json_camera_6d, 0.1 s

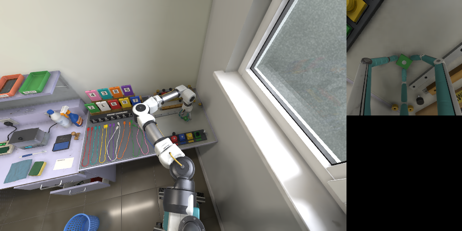R 110 23 1167, 0 55 84, -47 -74 49, 42, tips 0 -28 199, 24 14 199, -24 13 199. Base. Head -84 56. Camera 996, 0 -55 -83
{"arm": {"position": [0.110, 0.023, 1.167], "rotation": [-0.883, 0.393, -0.258, -0.470, -0.738, 0.485], "gripper": 0.042, "thumb": [0.000, -0.028, 0.199], "index": [0.024, 0.014, 0.199], "middle": [-0.024, 0.013, 0.199]}, "base": [0.000, 0.000, 0.000], "head": [-1.463, 0.978]}

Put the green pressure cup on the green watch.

{"arm": {"position": [0.110, 0.023, 1.167], "rotation": [-0.883, 0.392, -0.258, -0.469, -0.737, 0.486], "gripper": 0.024, "thumb": [0.000, -0.024, 0.199], "index": [0.021, 0.012, 0.199], "middle": [-0.020, 0.012, 0.199]}, "base": [0.000, 0.000, 0.000], "head": [-1.461, 0.978]}
